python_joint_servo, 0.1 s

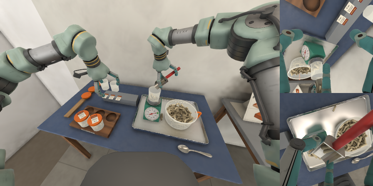R joints 123 12 -125 75 -102 95 -7, 620 -144 1064, 25 -28 -92, -84 -53 -7, 89, tips 0 -11 147, 68 41 144, -54 42 145. L joints 104 41 -81 107 -125 115 76, 520 178 1069, 27 -8 -96, 67 74 13, 96, tips 0 56 146, 48 -28 147, -49 -28 146. Torso joints 324. Base. Head 0 40. Camera 112 2 1368, 76 0 -65, 0 -100 0
right.servo_j([2.154, 0.203, -2.187, 1.306, -1.772, 1.657, -0.129])
right.gripper.move(0.089)
right.move_thumb(0.000, -0.011, 0.147)
right.move_index(0.068, 0.041, 0.144)
right.move_middle(-0.054, 0.042, 0.145)
left.servo_j([1.820, 0.714, -1.422, 1.861, -2.183, 2.000, 1.319])
left.gripper.move(0.096)
left.move_thumb(0.000, 0.056, 0.146)
left.move_index(0.048, -0.028, 0.147)
left.move_middle(-0.049, -0.028, 0.146)
torso.move(0.324)
base.move(0.000, 0.000, 0.000)
head.move(0.000, 0.699)

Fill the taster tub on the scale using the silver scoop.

right.servo_j([2.191, 0.102, -2.257, 1.332, -1.845, 1.700, -0.075])
right.gripper.move(0.075)
right.move_thumb(0.000, 0.012, 0.133)
right.move_index(0.066, 0.031, 0.146)
right.move_middle(-0.048, 0.021, 0.147)
left.servo_j([1.820, 0.714, -1.422, 1.862, -2.183, 1.999, 1.319])
left.move_index(0.049, -0.028, 0.147)
head.move(0.001, 0.699)
